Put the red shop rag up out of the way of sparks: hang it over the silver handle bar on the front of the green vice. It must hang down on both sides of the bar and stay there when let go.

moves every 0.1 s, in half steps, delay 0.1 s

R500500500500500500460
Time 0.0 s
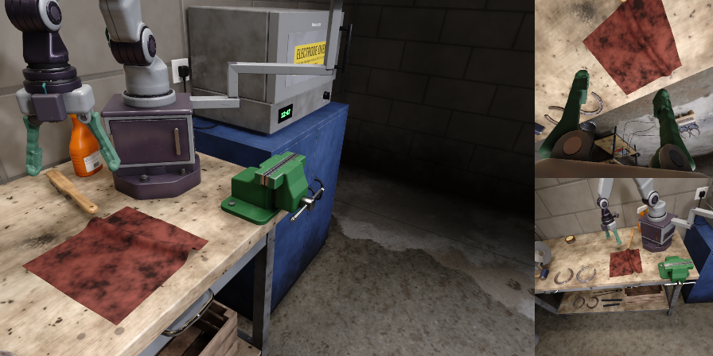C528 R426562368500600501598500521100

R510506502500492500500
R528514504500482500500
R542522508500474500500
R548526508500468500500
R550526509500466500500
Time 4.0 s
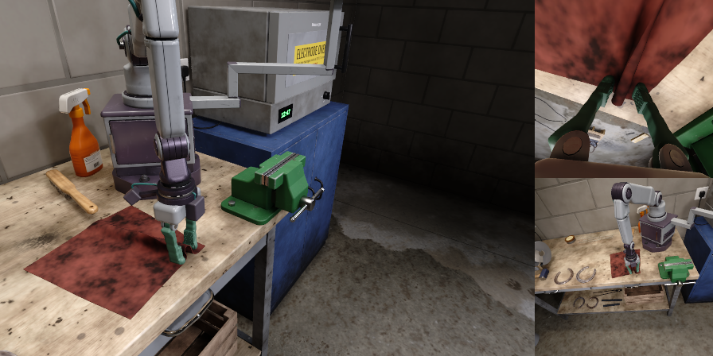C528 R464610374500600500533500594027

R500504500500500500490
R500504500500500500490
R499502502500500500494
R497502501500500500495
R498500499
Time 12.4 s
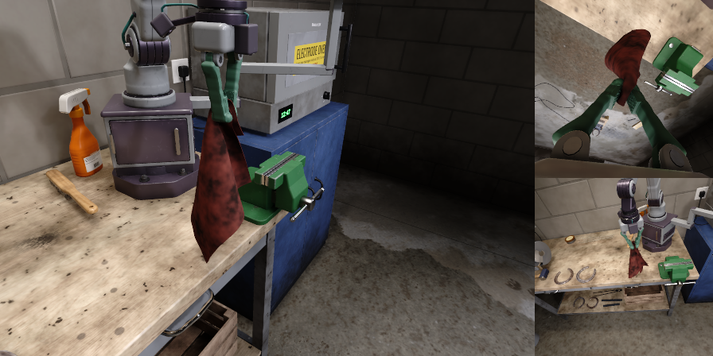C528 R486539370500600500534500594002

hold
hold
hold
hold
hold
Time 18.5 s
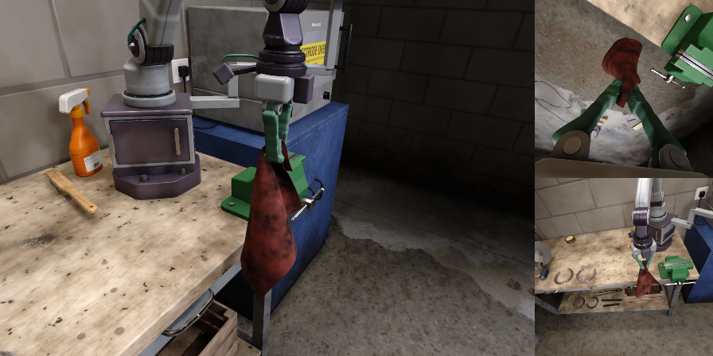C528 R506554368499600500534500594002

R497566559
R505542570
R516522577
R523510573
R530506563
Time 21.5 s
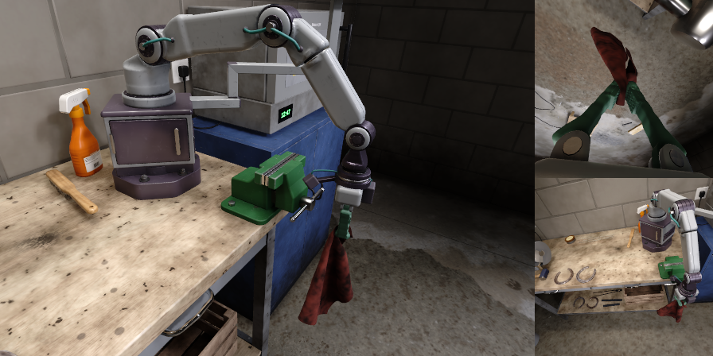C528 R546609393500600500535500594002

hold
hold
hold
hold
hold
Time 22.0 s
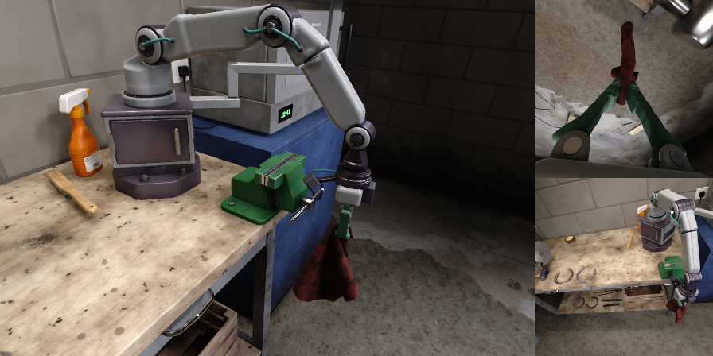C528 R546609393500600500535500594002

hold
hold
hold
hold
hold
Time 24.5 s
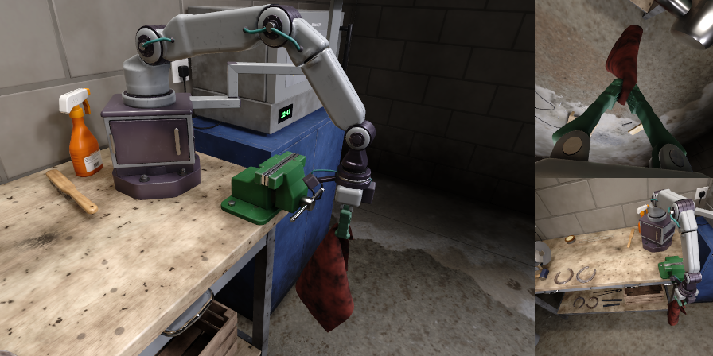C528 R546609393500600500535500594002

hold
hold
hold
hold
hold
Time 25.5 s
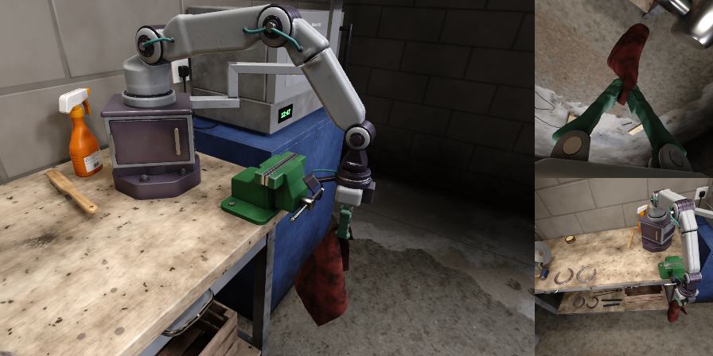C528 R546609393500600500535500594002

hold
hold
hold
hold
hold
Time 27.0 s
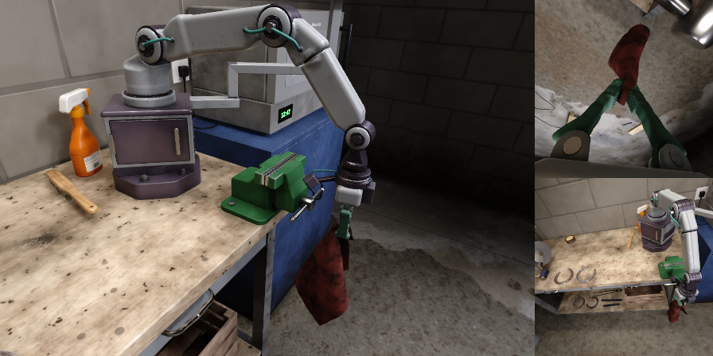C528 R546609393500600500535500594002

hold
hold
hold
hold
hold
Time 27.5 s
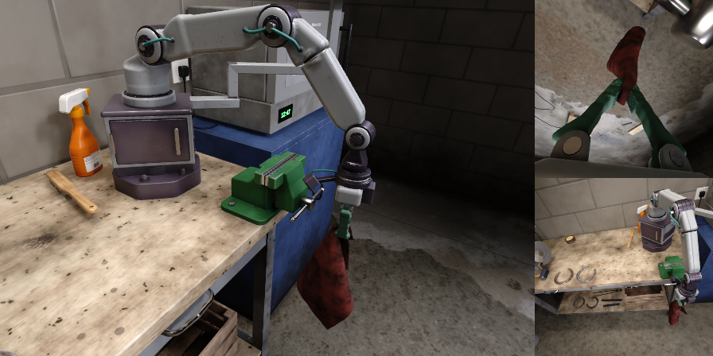C528 R546609393500600500535500594002

hold
hold
hold
hold
hold
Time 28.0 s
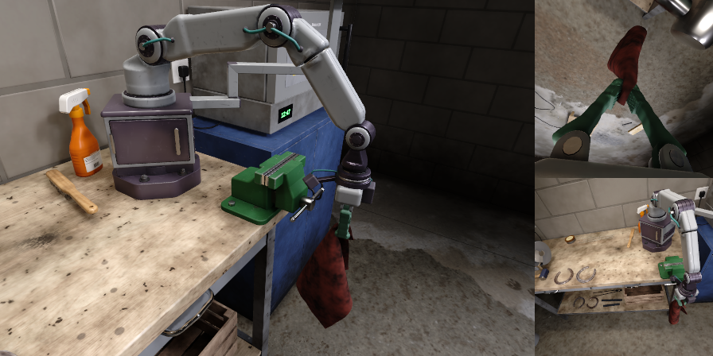C528 R546609393500600500535500594002

hold
hold
hold
R495484485500486500500
R488468470500474500500
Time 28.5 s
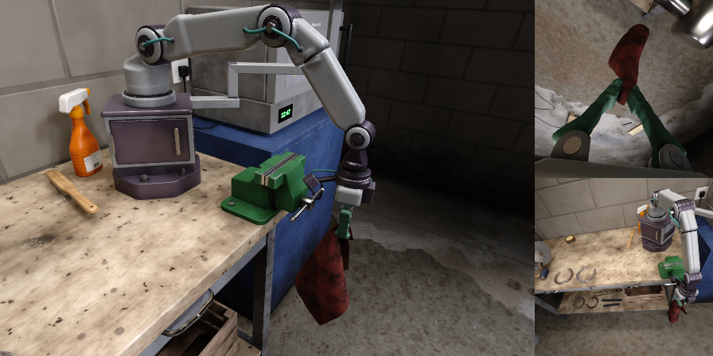C528 R546609393500600500535500594002

R484460464500468500500
R482456463500466500500
R480454462499464502500
R478456464499464502500
R475456465500464500500
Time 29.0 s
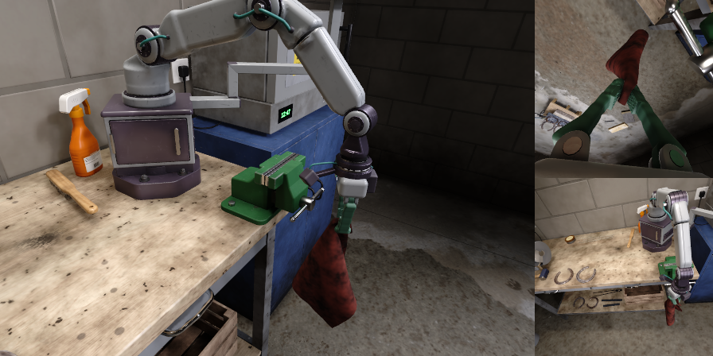C528 R542598383500600500505500600002

R471458465500464500500
R468460466499464502500
R465460469499464502500
R462460470500464500500
R462460470500464500500
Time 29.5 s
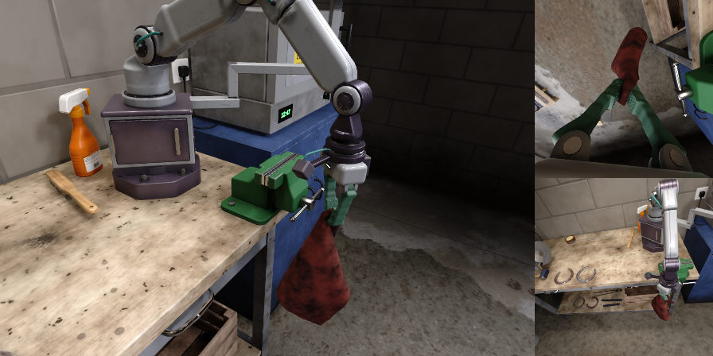C528 R533586374500600500470500596002

R461462472499464502500
R457464477499464502500
R451468483499464502500
R446472490499464502500
R442480499500462500500
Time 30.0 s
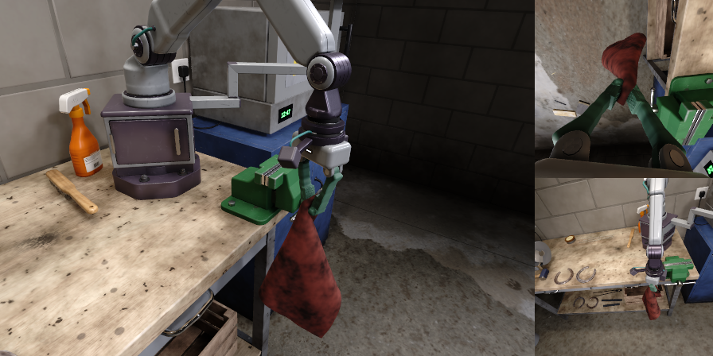C528 R523577367500600500442500582002

R443488510500464500500
R442494518501464503500
R445498526501464503500
R452500535500468500500
R461502545500474500500
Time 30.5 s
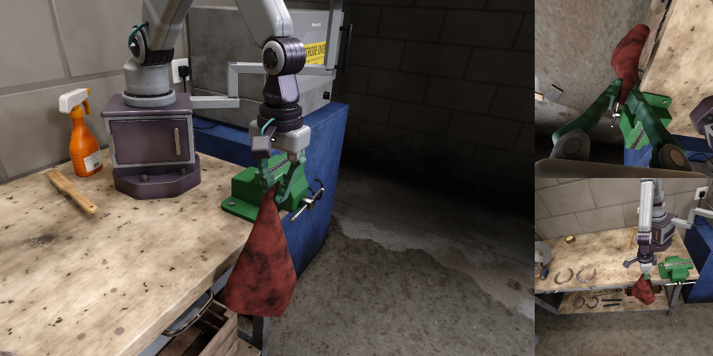C528 R507573369500600500417500557002

R484502558499484502500
R505502566
R516500558502502501500
R522500549502508501500
R524502539500520500500
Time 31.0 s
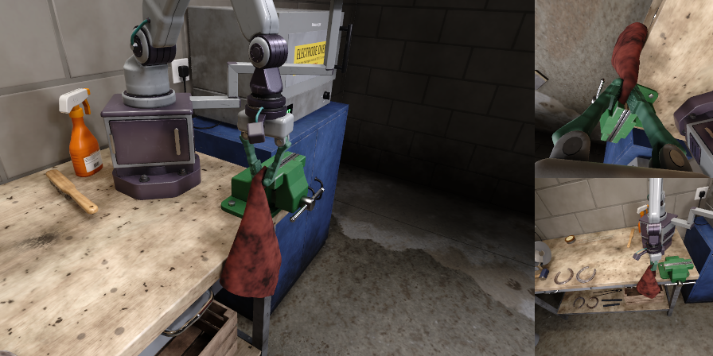C528 R502573385500600500410500543002

R522502532501530498500
R523500530503536499500
R525498529502536501500
R525500529500536500500
R526500527501536498500
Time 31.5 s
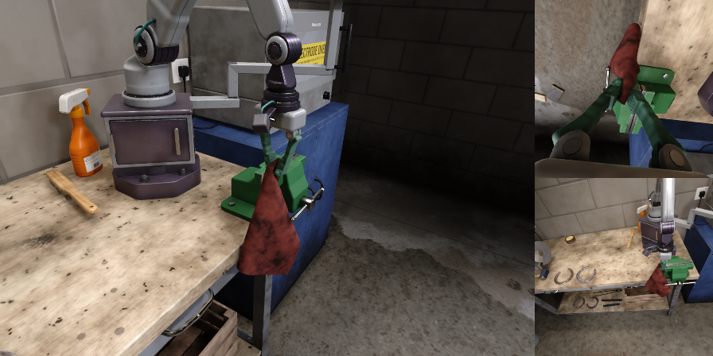C528 R509573395500600500425500566002

R527500525501536498500
R527500523502536501500
R529500524502536501500
R530500522501536498500
R530500522501538498500
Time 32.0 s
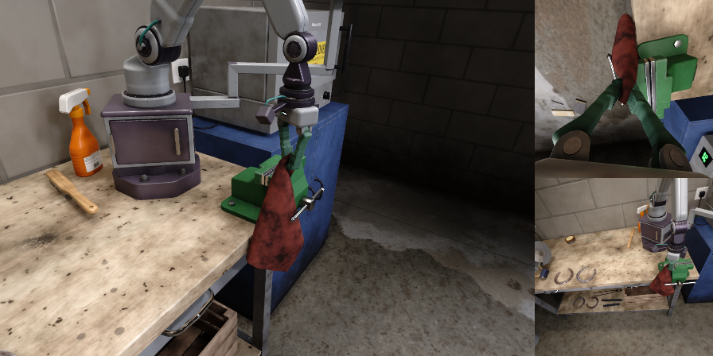C528 R516574402499600500452500587002

R531500520500538500500
R531500518500536500500
R527500519501530498500
R515500512501518498500
hold
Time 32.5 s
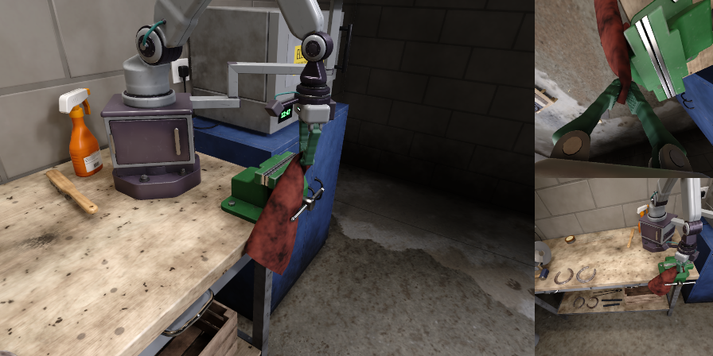C528 R524574407500600500481500598002

hold
R501500498500500500500
hold
hold
hold
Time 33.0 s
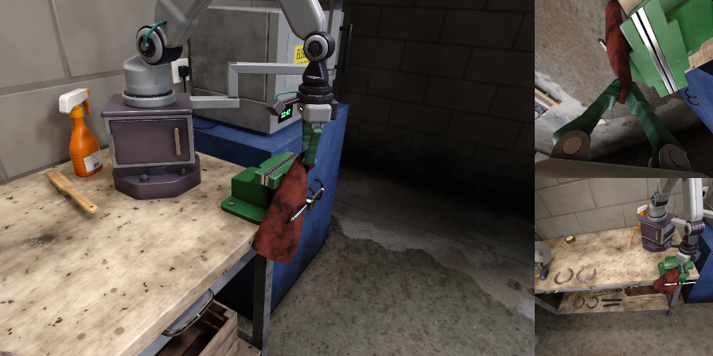C528 R525574408500600500486500599002

hold
hold
hold
hold
hold
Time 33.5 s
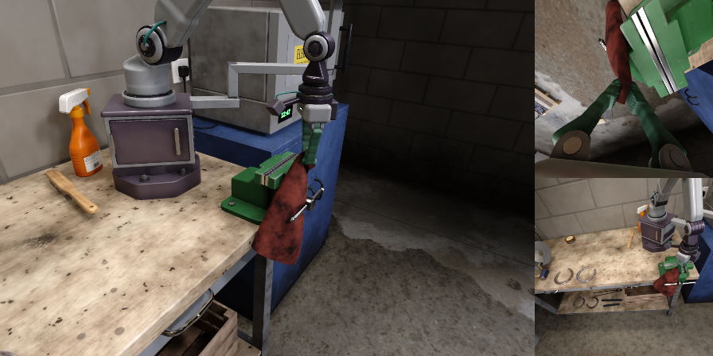C528 R525574408500600500486500599002

hold
hold
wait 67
R520506488500510500500
R538512474500518500500
R547516467500522500500
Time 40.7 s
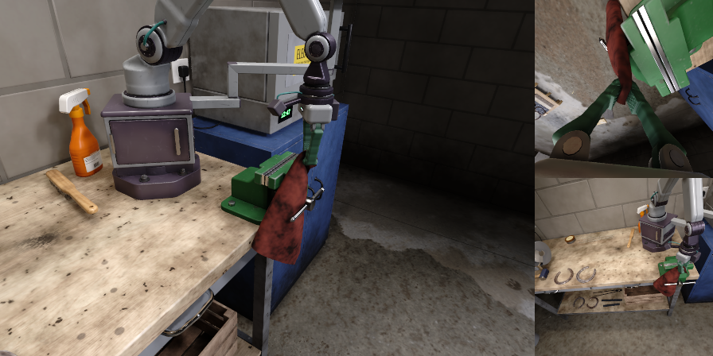C528 R526574408500600500487500599002

R552520466500524500500
R552526466500526500500
R549532467500526500500
R549544467498528499500
R546558470499530497500
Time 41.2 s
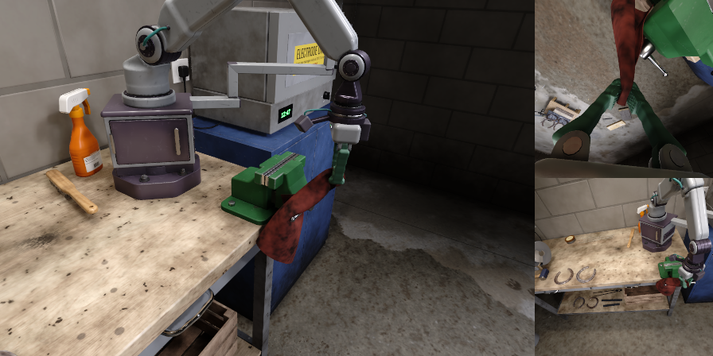C528 R540580398499600501512500599002

R533568476501528498500
R519572484501524498500
R508574490498514499500
R500570496
R494558500
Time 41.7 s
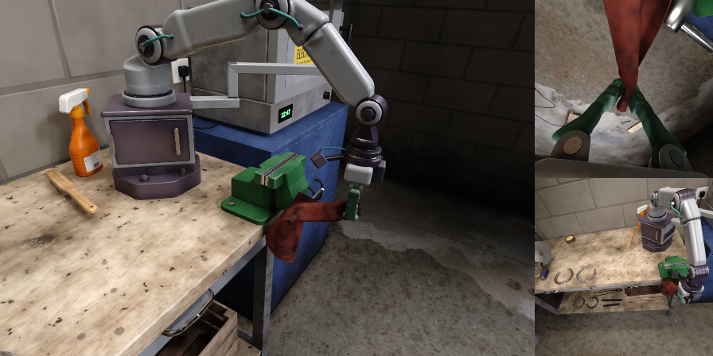C528 R548597393499600501534499594002

R491546501
R493526502
R497508501
hold
hold
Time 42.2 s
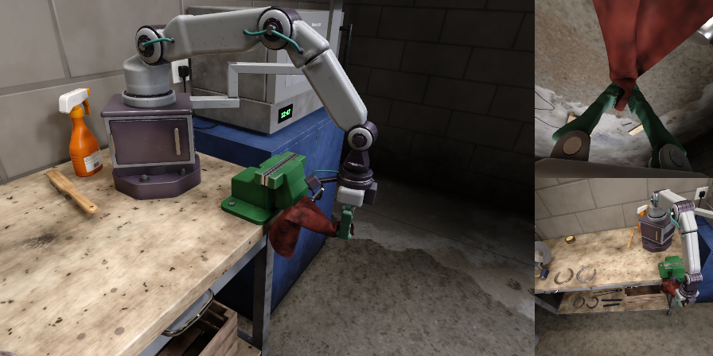C528 R547609392500600500534500594002

hold
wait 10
R500500500500500500540
R500500500500500500540
R500500500500500500540
R500500500500500500535
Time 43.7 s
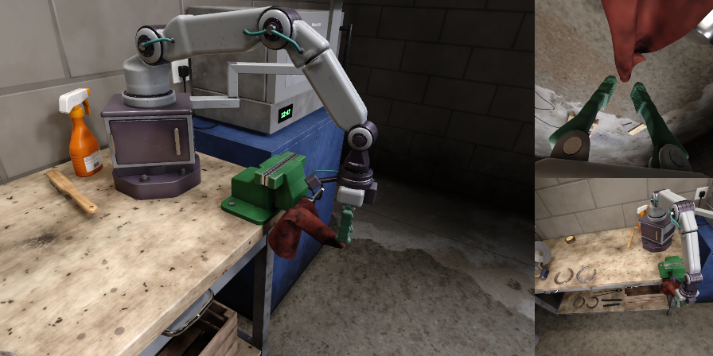C528 R547609393500600500534500594035

hold
hold
R506492496
R517476489
R525454484
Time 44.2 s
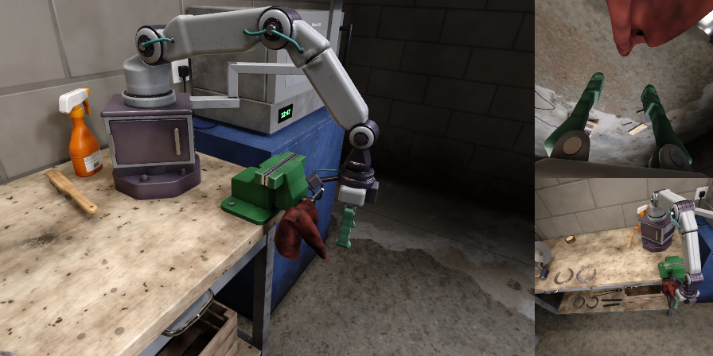C528 R548608392500600500534500594060

R525432484
R520418486
R512410492
R506418496
R503434499
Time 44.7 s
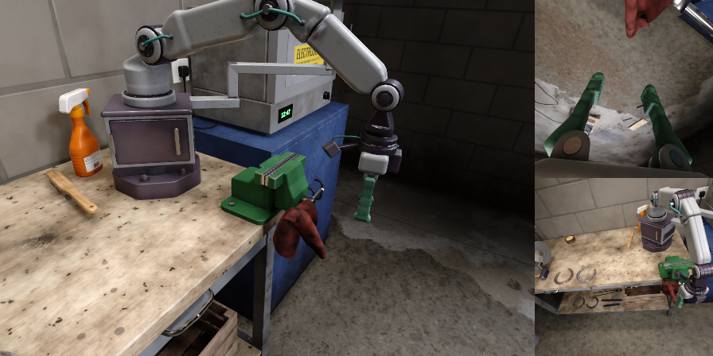C528 R553587389500600500534500594060

R502456501
R500480500
hold
hold
hold
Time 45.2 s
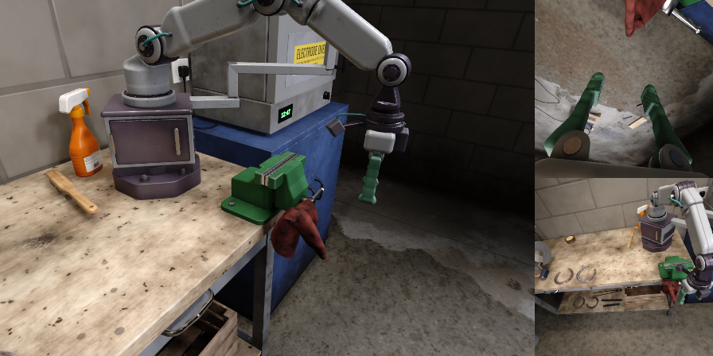C528 R553579389500600500534500594060

hold
hold
hold
hold
hold
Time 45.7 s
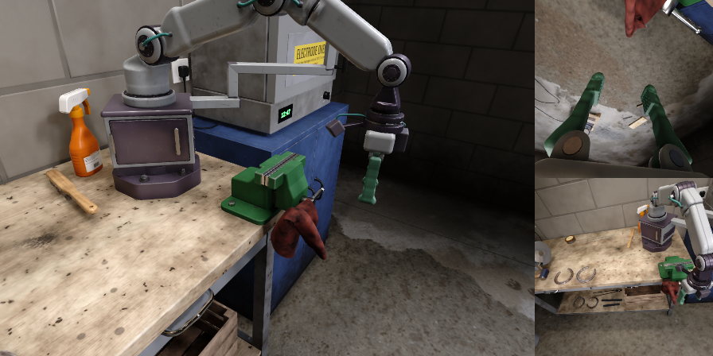C528 R553579389500600500534500594060

hold
hold
hold
hold
hold
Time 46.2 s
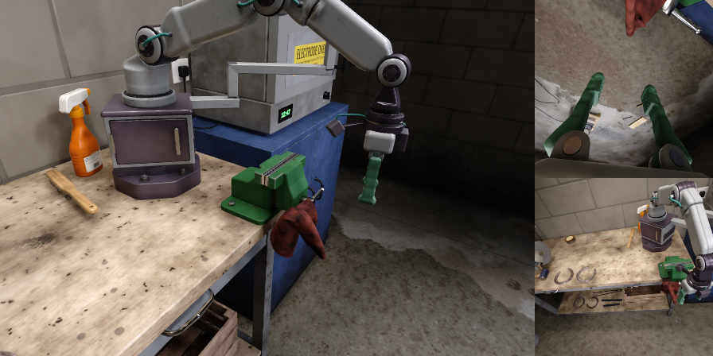C528 R553579389500600500534500594060

hold
hold
hold
hold
hold
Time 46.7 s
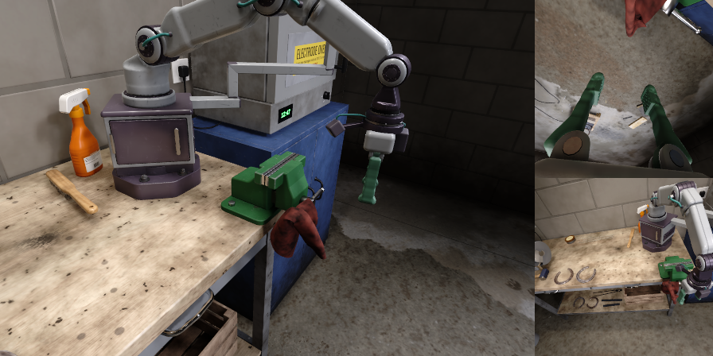C528 R553579389500600500534500594060

done
